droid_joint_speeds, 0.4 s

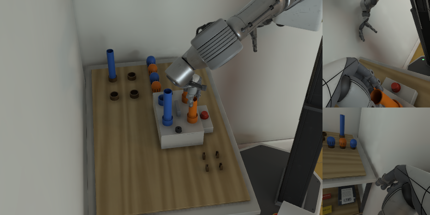R joints -42 19 -27 131 -4 -44 35, 274 -204 900, 5 33 -94, 99 -11 1, 104, tips 9 -10 133, 25 112 135, 7 113 135, -11 113 131. L joints 44 91 -92 133 98 -22 -61, 329 331 983, -1 0 -100, -2 100 0, 21, tips 15 -30 134, 26 -67 135, 7 -68 135, -11 -46 60. Torso joints 937. Base. Camera -49 1509 2079, 29 -68 -68, -92 -39 -1

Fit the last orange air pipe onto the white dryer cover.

[0.00, 0.00, 0.00, 0.00, 0.00, 0.00, 0.00, 0.00, 0.000, 0.000, 0.000, 0.000, 0.000, 0.000, 0.000, 0.000, 0.000, 0.000, 0.000, 0.000, 0.00, 0.00, 0.01, 0.00, 0.01, 0.00, 0.00, 0.94, 0.000, 0.000, -0.003, 0.001, -0.003, 0.002, 0.000, 0.000, 0.000, 0.000, 0.000, 0.000, -0.001, 0.000, 0.000, 0.000]
